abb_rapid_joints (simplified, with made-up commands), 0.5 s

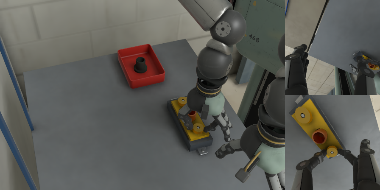R joints 124 12 -107 114 -68 26 65, 422 0 62, 1 0 -100, -60 80 0, 27, tips 0 -24 145, 23 83 144, 0 21 147, -23 78 145. L joints 144 27 -129 99 -75 44 -119, 523 200 183, 0 0 -100, 0 -100 0, 126, tips 0 76 145, 23 -74 147, 0 -74 147, -23 -74 147. Torso joints 604. Base. Camera 915 284 785, -47 -48 -74, -73 68 2
T_ROB_R: MoveAbsJ [124.1,12.2,-106.7,113.9,-67.7,25.9,65.5], v10, fine, tool0;
T_ROB_R: g_MoveTo 26.6;
T_ROB_R: Set_thumb [0.0,-23.8,144.7];
T_ROB_R: Set_index [23.0,82.5,144.0];
T_ROB_R: Set_middle [0.0,20.5,147.0];
T_ROB_R: Set_ring [-23.0,78.1,145.0];
T_ROB_L: MoveAbsJ [143.7,27.2,-128.9,98.5,-74.6,44.1,-119.1], v10, fine, tool0;
T_ROB_L: g_MoveTo 126.1;
T_ROB_L: Set_thumb [0.0,75.7,144.9];
T_ROB_L: Set_index [23.0,-74.0,146.6];
T_ROB_L: Set_middle [0.0,-74.0,146.6];
T_ROB_L: Set_ring [-23.0,-74.0,146.6];
Set_torso [604.3];
Set_base [0.0,0.0,0.0];

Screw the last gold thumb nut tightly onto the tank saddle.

T_ROB_R: MoveAbsJ [127.1,13.5,-105.2,114.1,-69.0,29.6,59.6], v60, fine, tool0;
T_ROB_R: g_MoveTo 39.5;
T_ROB_R: Set_thumb [0.0,-29.5,144.8];
T_ROB_R: Set_index [23.0,98.8,132.8];
T_ROB_R: Set_middle [0.0,27.6,146.9];
T_ROB_R: Set_ring [-23.0,98.5,132.7];
Set_base [-0.1,0.1,0.0];
